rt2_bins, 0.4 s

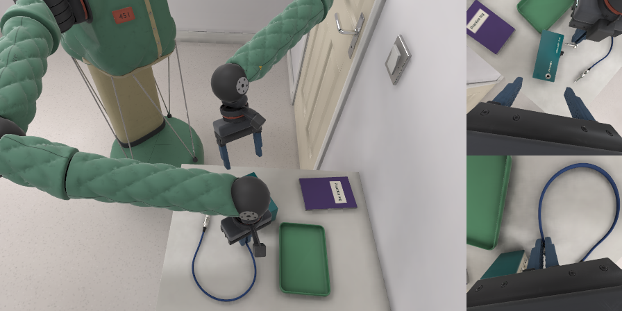R 912 -207 35, 0 0 -100, -22 -98 0, 6. L 773 -86 134, 36 -10 -93, -26 -96 0, 84. Camera 1129 -456 808, -44 42 -79, 67 74 1

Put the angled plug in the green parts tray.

0 169 143 142 127 129 85 254 128 129 127 128 128 128 61
